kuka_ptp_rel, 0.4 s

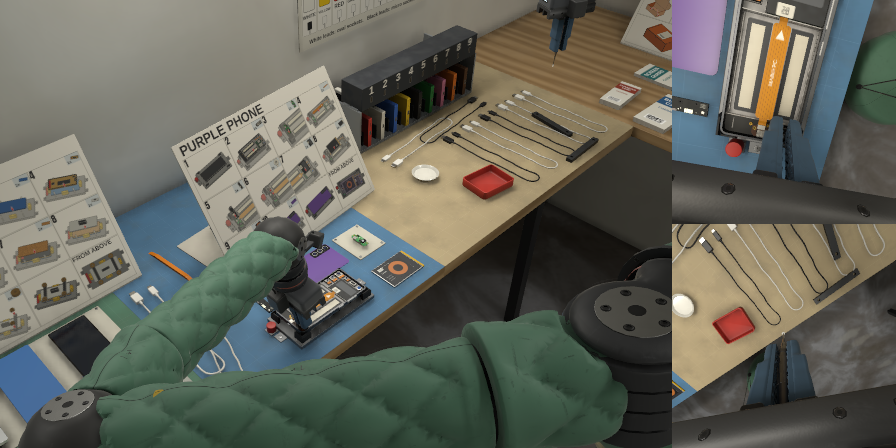R joints 124 71 -123 104 -80 87 48, 714 -527 304, 0 0 -100, -32 -95 0, 9. L joints 80 60 -101 120 80 -65 -25, 634 235 40, 2 -21 -98, -100 -7 0, 5. Torso joints 737. Base. Camera -92 758 994, 59 -49 -64, -64 -77 0

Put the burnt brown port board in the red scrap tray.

R: GRIP(0.4)
L: PTP_REL {A1 0.20, A2 0.20, A3 0.17, A4 0.21, A5 0.24, A6 -0.26, A7 -0.06}
L: GRIP(0.1)
